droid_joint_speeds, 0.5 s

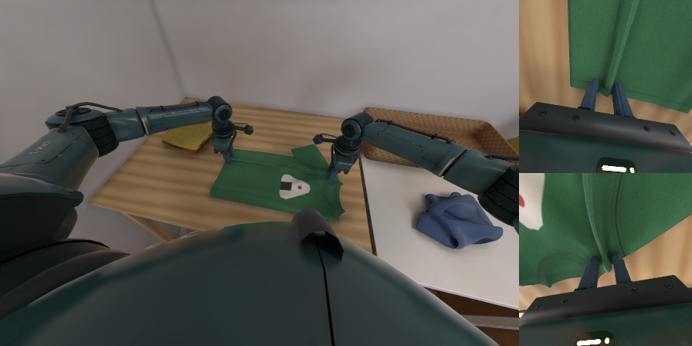R joints 73 26 -91 73 78 -78 -44, 532 -140 774, -1 1 -100, 100 3 -1, 25. L joints 70 42 -86 81 77 -78 -48, 518 245 775, 1 -1 -100, -100 -4 0, 26. Torso joints 355. Base. Head 14 53. Camera 100 18 1275, 59 15 -79, 25 -97 0

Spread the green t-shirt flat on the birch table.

[0.00, 0.02, -0.01, 0.06, -0.02, 0.00, 0.05, 0.83, 0.00, 0.02, 0.00, 0.05, -0.01, 0.00, 0.03, 0.84, 0.000, 0.000, 0.000, 0.000, 0.00, 0.00]
